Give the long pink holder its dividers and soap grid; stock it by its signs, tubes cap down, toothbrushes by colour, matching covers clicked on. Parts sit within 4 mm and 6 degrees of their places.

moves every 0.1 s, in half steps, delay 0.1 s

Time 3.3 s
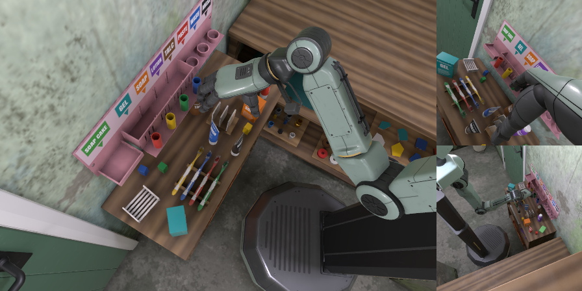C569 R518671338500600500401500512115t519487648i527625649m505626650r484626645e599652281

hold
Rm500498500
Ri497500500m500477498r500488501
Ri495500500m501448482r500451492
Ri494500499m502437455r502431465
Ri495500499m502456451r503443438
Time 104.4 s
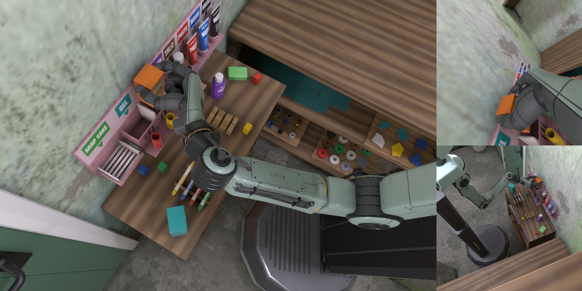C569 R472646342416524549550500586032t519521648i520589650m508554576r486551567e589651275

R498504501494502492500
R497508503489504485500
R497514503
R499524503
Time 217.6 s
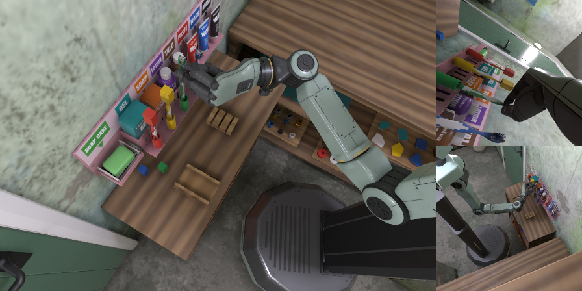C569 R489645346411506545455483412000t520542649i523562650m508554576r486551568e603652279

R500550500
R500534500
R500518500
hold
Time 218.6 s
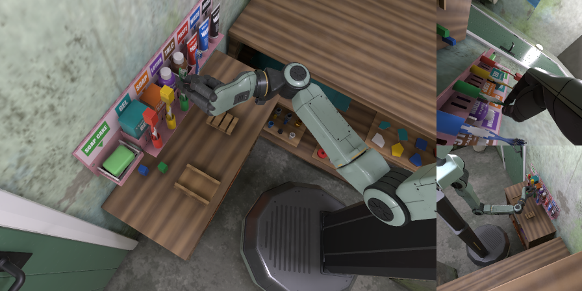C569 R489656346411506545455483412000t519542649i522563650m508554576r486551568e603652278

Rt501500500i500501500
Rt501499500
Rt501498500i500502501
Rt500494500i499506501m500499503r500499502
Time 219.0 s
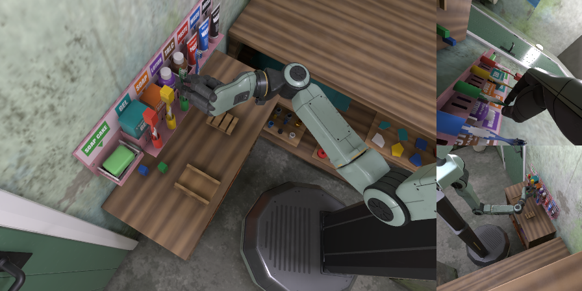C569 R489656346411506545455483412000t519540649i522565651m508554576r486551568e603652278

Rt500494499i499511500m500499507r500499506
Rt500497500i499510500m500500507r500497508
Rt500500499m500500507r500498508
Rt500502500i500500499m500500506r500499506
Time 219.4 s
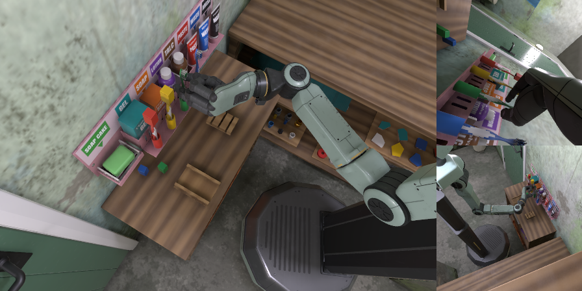C569 R489656346411506545455483412010t519535649i521576652m508553583r487549575e603652278

R502500499t500503500m500499505
R515500493t500503500m500500503
R531500481
R528504461500504496500
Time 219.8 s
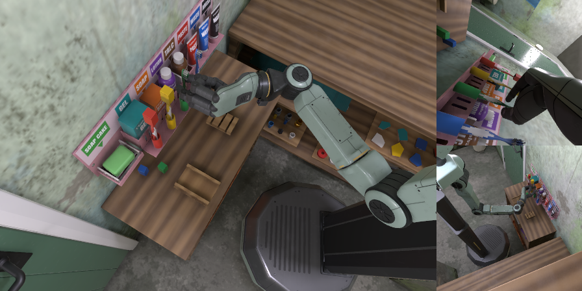C569 R491656345411506545455483412006t520538649i521574651m508552589r487548579e604653277

R510510440497508488500t500499500i500500499
R486516427494512483500t500496500i499504499
R468520422493514481500t500492500i499508500
R461520425493512481500t500490500i498510500
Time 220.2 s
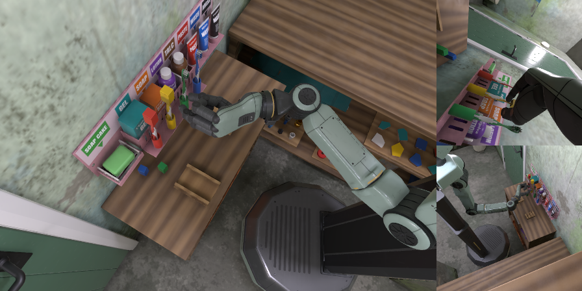C569 R492659332416517551447486416009t519536649i521576650m508553589r487548579e612653267

R464520431494512483500t500489500i499511500
R464518437495512485500t500489500i499511500
R466514445493510485500t500489500i500511500
R467512452494508487500t500489500i500510500
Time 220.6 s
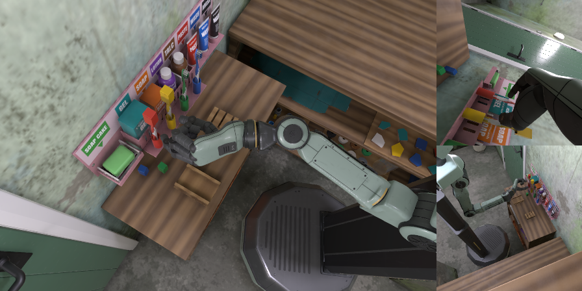C569 R484664318424530558437490423030t519522649i519590650m508553589r487548579e619652265

R465512457496508486500t500490500i500510500
R459514459496508486500i500506500
R456514461494508487500
R449512466495508489500
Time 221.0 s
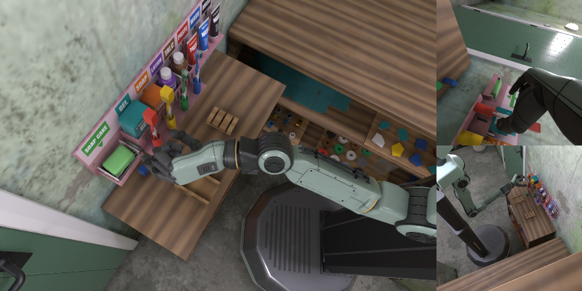C569 R476667308432539562431494428047t519511649i519601650m508553589r487548579e617652269

R436510477495508489500
R428512487495508489500
R424510498495506489500
R429508504496504491500
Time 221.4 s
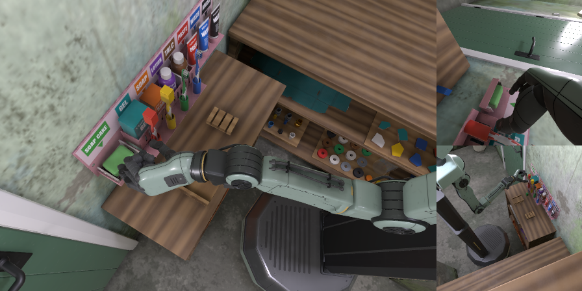C569 R460671304440547565426498433047t519511649i520601650m508553589r487548579e599652274

R443506505497502495500m500500501
R461504502498502496500
R480500500
R491500500
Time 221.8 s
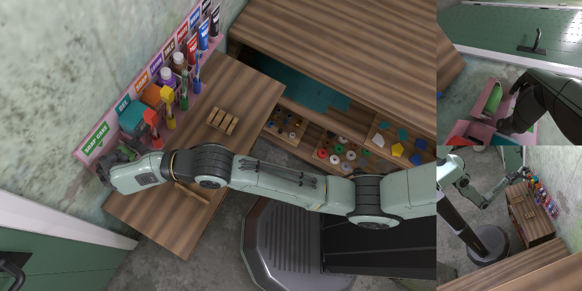C569 R451672305443550565424500435047t519511649i520601650m508553590r487548579e589651275

hold
hold
R501514502
R501528502
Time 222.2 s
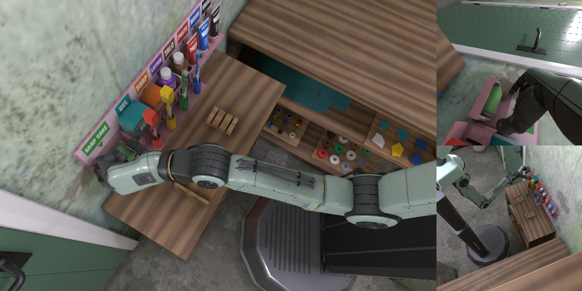C569 R450672305443550565425500434047t519511649i520601650m508553590r487548579e588651275

R500528500
R500518500
R502508499499500498500
hold
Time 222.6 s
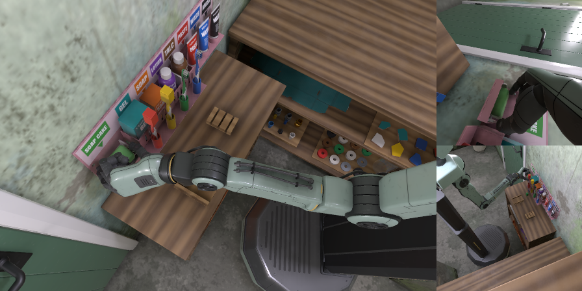C569 R450677305443550565425500434047t519511649i520601650m508553590r487548579e588651275

hold
Rt500502500i500498500
Rt500506500i500495500
Ri500495500
Rt500501500i500499500
Rt500504500i500495500m500500498r500500499
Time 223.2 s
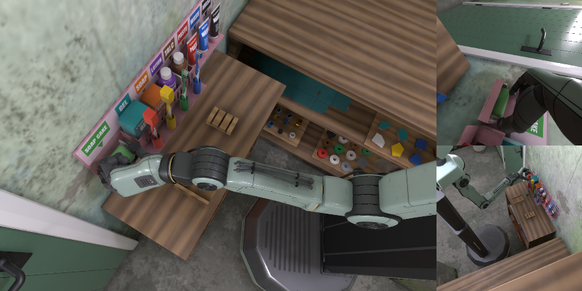C569 R450677305443551565425500434044t519513649i519599650m508553590r487548579e588651275

Rt501509500i501491500m500499496r500500497
Rt501511499i501490499r500500496
Rm500500496
Rt501511499i501489499m500500496r500500497
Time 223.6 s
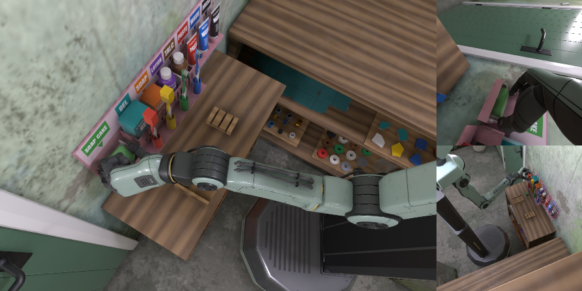C569 R450677305443550565425500434039t518516648i519596650m508552586r487548576e588651275

Rt502510500i501490500m500500496r500500497
Rt502508500i501491500m500500496r500501497
R501506502502498499500t502502500i501496500m500500496r500501497
R502506504502490499500t502500500i501498500r500501497
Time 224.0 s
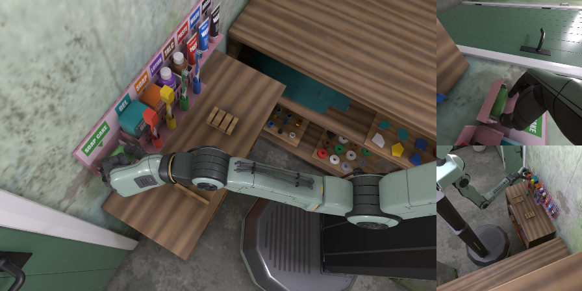C569 R450677305443550565425500434028t518524648i519590650m508552581r487549572e588651275

R502506504499484498500t502499500i501500500m500501499r500501499
R502506504499484498500t501499500m500501502r500500501
R501506502500490500500t501499500i500501500m500500504r500500503
Rt501498500m500500504r500499504
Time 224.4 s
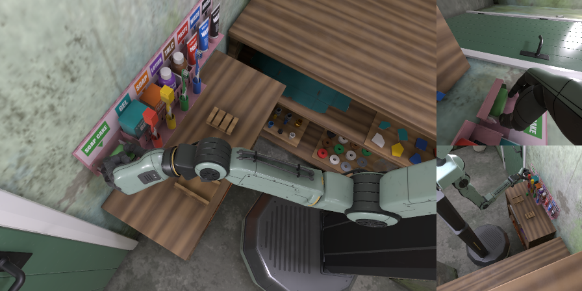C569 R450677305437550559432500427029t518523648i519590650m508553580r487550571e589651276

R500504500499498498500m500500504r500499504
Rm500500503
Ri500502500m500500503r500500502
Rt501498500r500500502
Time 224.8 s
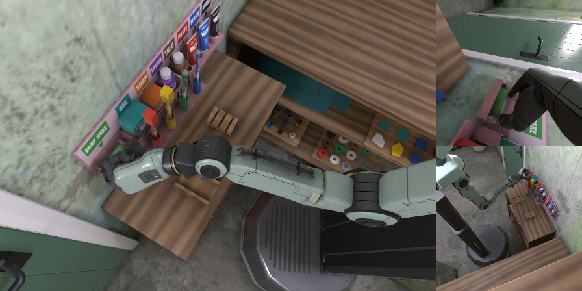C569 R450677305436550559432500426030t518523648i519590650m508553586r487549576e589651276

R501506497500498500500m500500502
Rt501498501
R499504498499498498500r500500501
R499504498499498498500
R500504500t502497500i501502500m500500501r500500501
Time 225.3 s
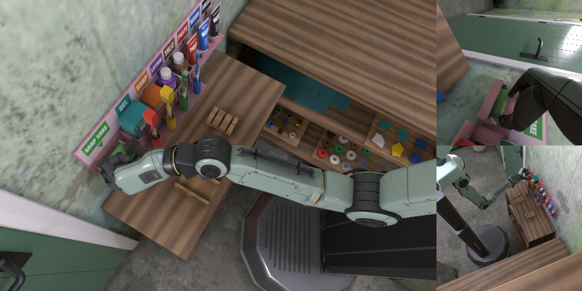C569 R450677305436550558433500425032t517521648i519592650m508553587r487549577e589651276

Rt502494500i501506500m500500502r500500501
Rt502492500i500508500r500500502
Rt503493500
Rt503494500
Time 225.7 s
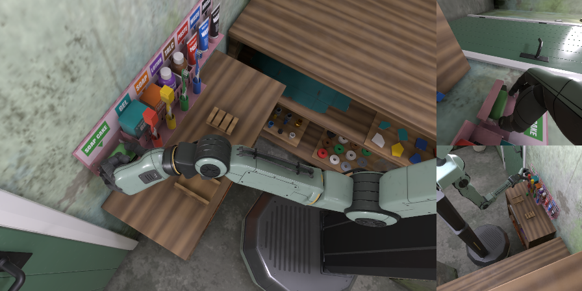C569 R450677305435550558434500425040t517516648i520598650m508553589r487549579e588651276

Rt504494500
hold
R503500501t504495500
R507488497
R516474492t504497501
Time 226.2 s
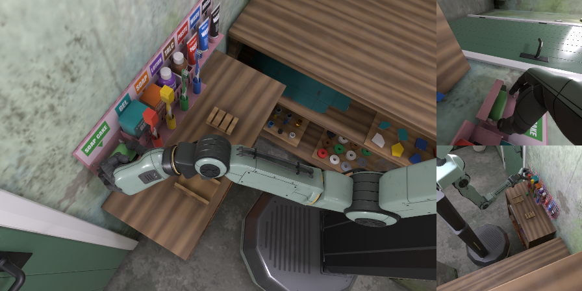C569 R450676304435550558434501425047t519510648i519600650m508553589r486549580e589651276

R536470488500498500500t501500500
R559482486497496497500t499503500i500498500
R574506492496494495500t498507500i500494500
R577532504495494494500t498510500i500491500
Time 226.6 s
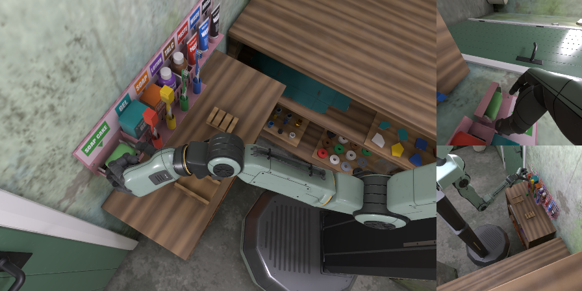C569 R458672302435552556435500424048t521510649i519600650m508553589r486549580e595652275

R565556512495492494500t499511500i500490500
R550574518495492494500t500511500i501489500
R532584522495494494500t500510500i500494500
R520588524497496495500t500509500i500496500
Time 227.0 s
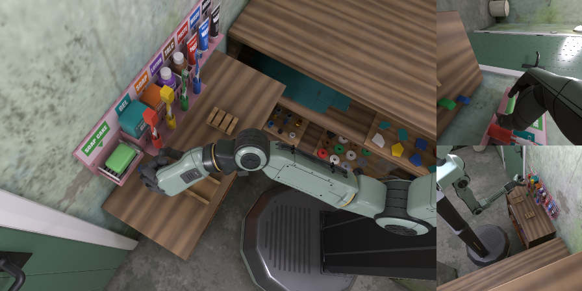C569 R473683304434557550440500420029t519522649i519588650m508553589r486549580e607653272

R514590525497496495500t500502500i500496500
R509586524496496495500t500503500
R507570521497496497500i500497500r500500499
R505554515498496496500t500501500i500499500r500499500
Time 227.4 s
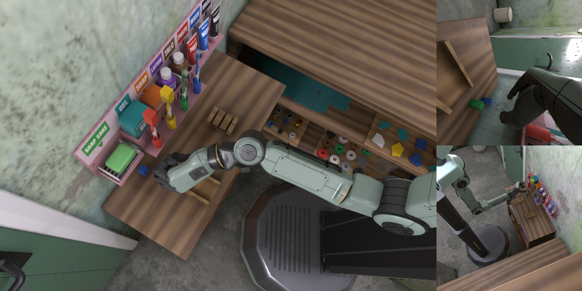C569 R476703309435560546443500418020t519529649i520582650m508553589r486549580e605653273

R504534509t500501500i500499500
R502516504i500500501
Ri500500501
Ri500500499
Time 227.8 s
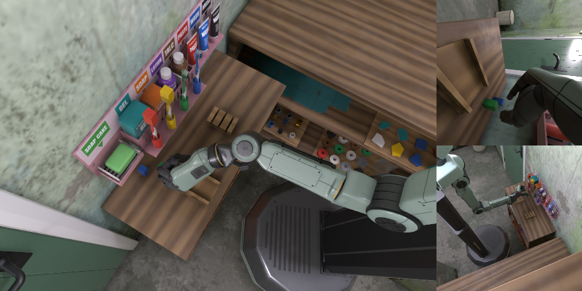C569 R477711311435561544444500417018t519530649i520582650m508553589r487548580e603653274

R500500500i500500499
hold
R498504501
R492520506500502500500
R485538511
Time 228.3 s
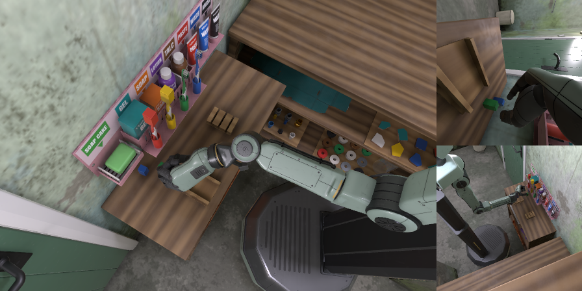C569 R477712311435562544444500417017t519531649i520582650m508553589r487548580e602653275

R485542511500502500500r500501500
R487534510t500502500
R492522506t500505500i500496500
R496508502t500505500
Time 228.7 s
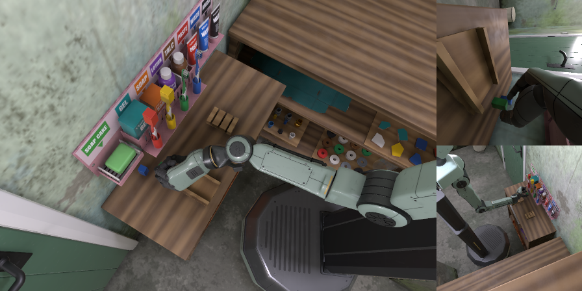C569 R473721314435561545443500418016t519532649i520582650m508553589r487549580e596652278

R500504500t500505500i500496500
R498504501t500504500i500496500
Rt500504500i501496500
Rt500504500i501496500
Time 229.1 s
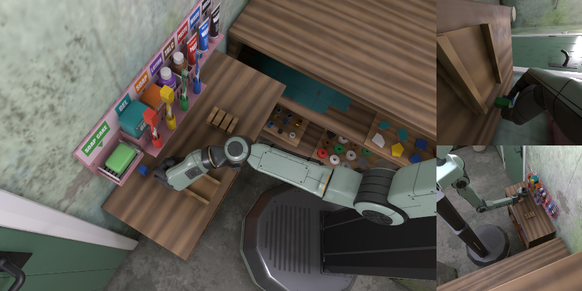C569 R473721314435561545443500418008t520537649i521577650m508553589r487549580e596652278

Rt500500499i500501500
Rt500506498i500495498m500500499r500500499
R500496500t501512496i501488496m500499496r500500496
R500468500t501516495i502484495
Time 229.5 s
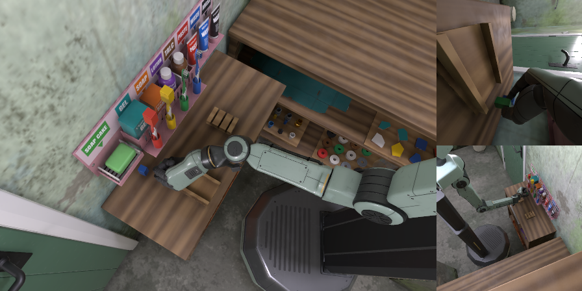C569 R473721314435561545443500418005t519540648i521575649m508553589r486549579e596652278

R504436498t502515496m500500496r500500496
R518416496499500503500i502486496m500500496r500500497
R533408496497498503500m500500496r500500497
R542404496495498504500m500500496r500501497
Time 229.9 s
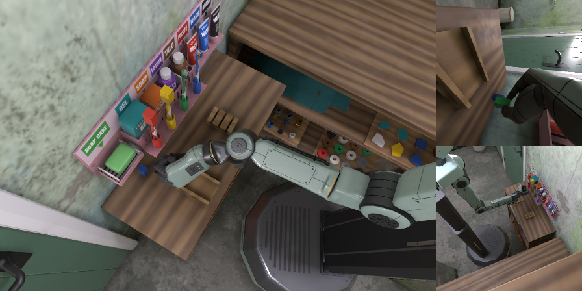C569 R475707313435561545443499418003t519541648i521574650m508552583r487549574e603653274

R545402497494498507500
R541402503496498506500m500500496r500501497
R535400510496496506500
R526398523m500501497r500501497
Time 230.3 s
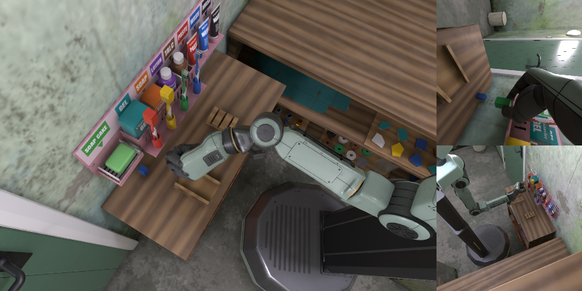C569 R484688313432560542444494417003t520541648i521574650m509552579r486550571e610653270

R520398533497496503500
R518400538497496503500
R520400539499496503500
R527402538501496502500
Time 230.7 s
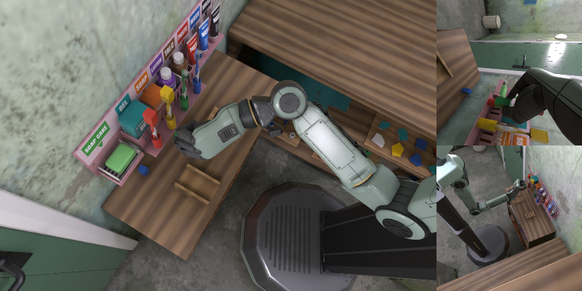C569 R490662320428559538448491415004t520541648i521574650m509553576r486551568e606653274

R533404538503496501500
R533404542504496498500
R526410552505498496500
R505426568506500495500
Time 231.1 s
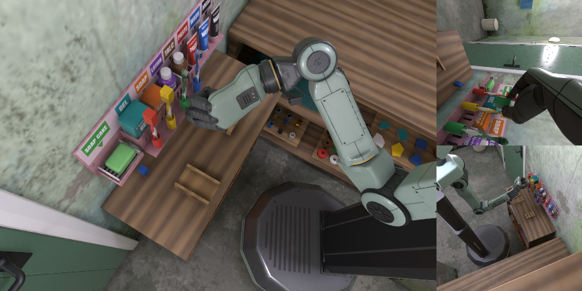C569 R496644327427558537450492414004t520541648i521574650m509553576r486551568e601652280

R482444579508500494500
R469470567506500495500
R468494546505500496500
R480504523
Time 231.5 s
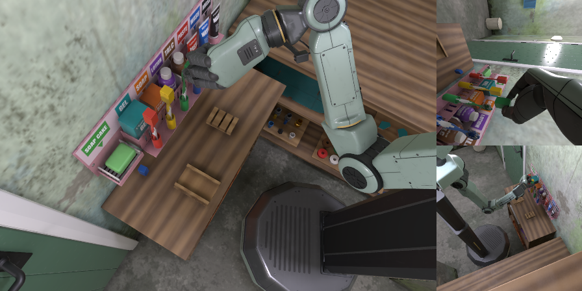C569 R493632344430559540450499413004t520541648i521574650m509553576r486551568e587647298

R491504509
R496502502
hold
hold
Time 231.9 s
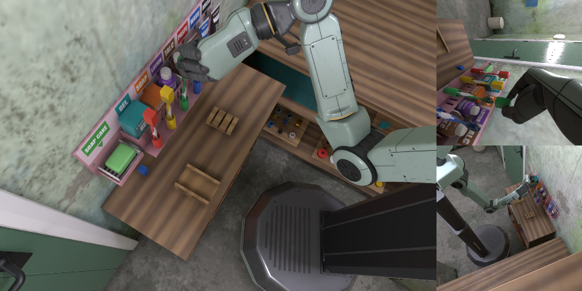C569 R491632346430559540450500413004t520541648i521574650m509553576r486551568e587647298

hold
R503506501496500502500
R504510505494498505500
R503510503495498504500
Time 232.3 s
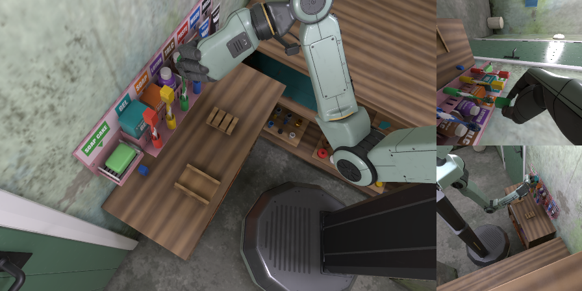C569 R491633346430559540450499413004t520541648i521574650m509553576r486551568e587647298

R501510502
R498510501
R499510498
R499514498
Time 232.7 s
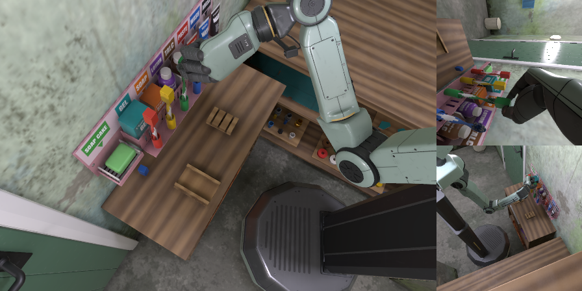C569 R491635347428559538451496413004t520541648i521574650m509553576r486551568e588648297

R500516500
R500510500
hold
hold
